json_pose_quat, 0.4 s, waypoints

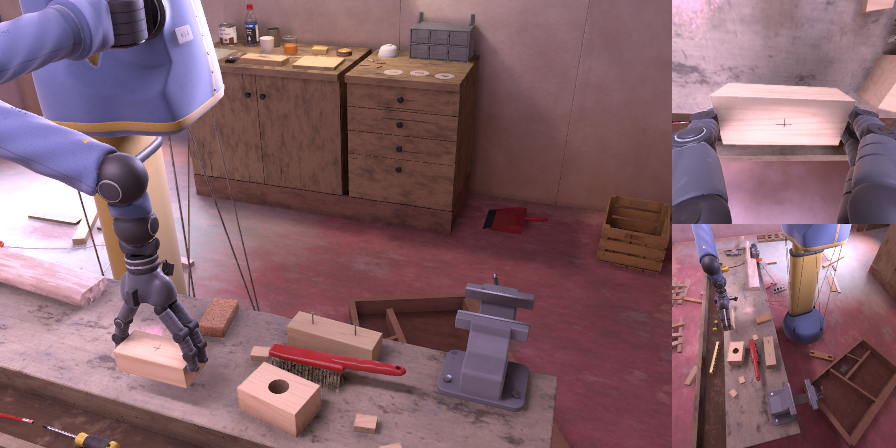R 392 -832 977, 5 -12 -99, 99 -14 7, 152, tips 0 -90 176, 15 89 177, -15 88 178. Camera 961 -1671 1775, -21 85 -49, 97 22 -3
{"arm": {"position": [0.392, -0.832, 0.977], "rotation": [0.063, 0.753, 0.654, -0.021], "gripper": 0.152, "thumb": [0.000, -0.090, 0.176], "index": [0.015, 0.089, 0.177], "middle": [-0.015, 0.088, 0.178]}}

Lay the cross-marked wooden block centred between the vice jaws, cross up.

{"arm": {"position": [0.396, -0.832, 0.998], "rotation": [0.062, 0.754, 0.654, -0.022], "gripper": 0.141, "thumb": [0.000, -0.056, 0.184], "index": [0.015, 0.060, 0.184], "middle": [-0.015, 0.060, 0.184]}}
